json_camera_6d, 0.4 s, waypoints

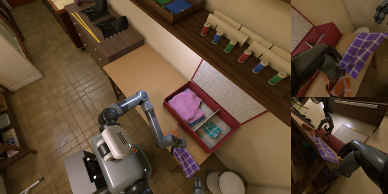R 362 622 1023, 15 -23 96, 14 -96 -25, 44, tips 17 16 124, 26 77 125, 6 77 124, -13 40 66. L 255 383 1094, -5 48 87, -99 8 -10, 34, tips 17 -21 123, 26 -72 125, 6 -72 125, -13 -40 66. Base. Camera 1218, 0 -47 -88
{"right": {"position": [0.362, 0.622, 1.023], "rotation": [-0.978, -0.177, 0.109, 0.145, -0.956, -0.254], "gripper": 0.044, "thumb": [0.017, 0.016, 0.124], "index": [0.026, 0.077, 0.125], "middle": [0.006, 0.077, 0.124], "ring": [-0.013, 0.040, 0.066]}, "left": {"position": [0.255, 0.383, 1.094], "rotation": [0.116, 0.872, -0.475, -0.992, 0.079, -0.096], "gripper": 0.034, "thumb": [0.017, -0.021, 0.123], "index": [0.026, -0.072, 0.125], "middle": [0.006, -0.072, 0.125], "ring": [-0.013, -0.040, 0.066]}, "base": [0.000, 0.000, 0.000]}

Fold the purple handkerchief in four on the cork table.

{"right": {"position": [0.382, 0.624, 1.023], "rotation": [-0.999, 0.039, -0.004, -0.036, -0.967, -0.254], "gripper": 0.045, "thumb": [0.017, 0.016, 0.124], "index": [0.027, 0.077, 0.125], "middle": [0.006, 0.077, 0.124], "ring": [-0.013, 0.041, 0.066]}, "left": {"position": [0.251, 0.366, 1.082], "rotation": [0.107, 0.871, -0.480, -0.994, 0.084, -0.068], "gripper": 0.034, "thumb": [0.017, -0.021, 0.123], "index": [0.025, -0.072, 0.125], "middle": [0.006, -0.072, 0.125], "ring": [-0.013, -0.040, 0.067]}, "base": [0.000, 0.000, 0.000]}
